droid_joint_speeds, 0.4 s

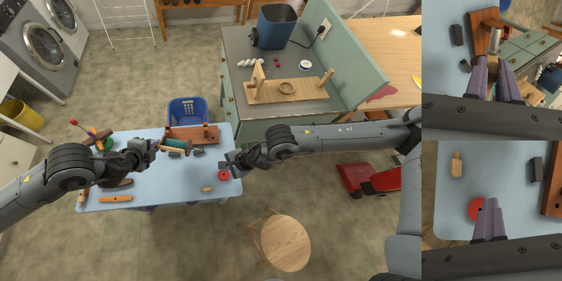R joints 86 51 -111 126 -43 -17 -128, 389 -104 925, 19 43 -88, 95 15 28, 0. L joints 70 53 -76 126 -61 -37 34, 499 132 1022, 58 -29 -76, 70 -30 65, 17. Torso joints 694. Base. Camera 220 -14 1565, 42 -10 -90, -22 -97 0

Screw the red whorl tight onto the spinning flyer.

[0.15, -0.72, -0.13, -0.38, -0.71, 0.19, -0.09, 0.57, 0.00, 0.00, 0.00, 0.00, 0.00, 0.00, 0.00, 1.00, 0.000, 0.000, 0.000, 0.000]
